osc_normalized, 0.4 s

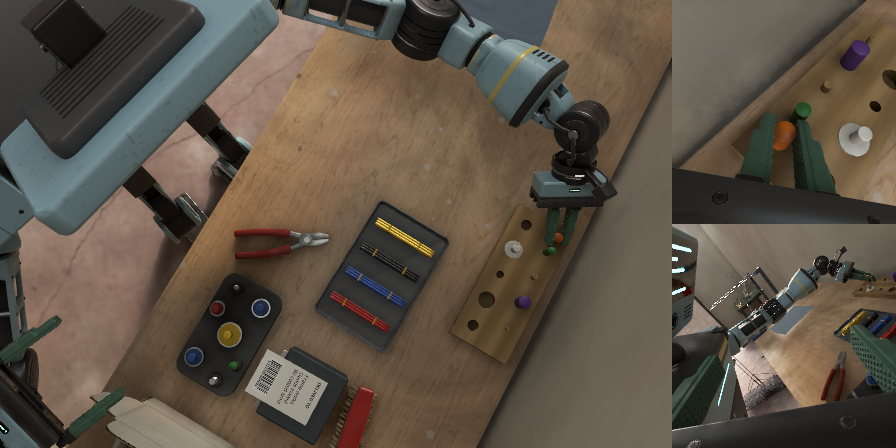R 391 -270 317, 12 99 -7, 91 -14 -39, 110. L 753 370 43, 54 -53 -65, -69 -72 2, 17. Camera 579 -19 1055, -12 13 -99, 71 70 1

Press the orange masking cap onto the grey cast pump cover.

[0.000, 0.000, 0.000, 0.000, 0.000, 0.000, -1.00, -0.070, -0.150, 0.330, -0.002, -0.002, -0.013, 1.00]
